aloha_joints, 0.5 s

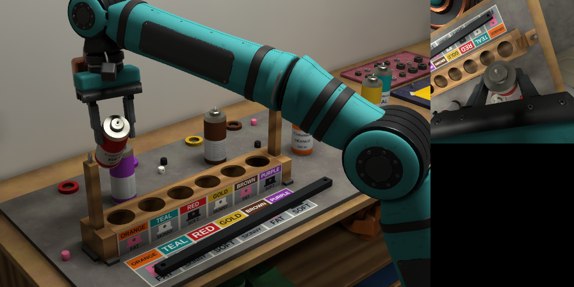R joints -5 18 60 6 109 37, 786 90 219, -14 9 -99, 51 86 0, 51. Base. Camera 29 897 738, 49 -75 -44, -84 -55 -1
[-0.092, 0.316, 1.055, 0.108, 1.901, 0.651, 0.46, 0.000, 0.000, 0.000]

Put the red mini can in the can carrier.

[0.027, 0.254, 1.139, 0.272, 1.946, 0.960, 0.37, 0.000, 0.000, 0.000]
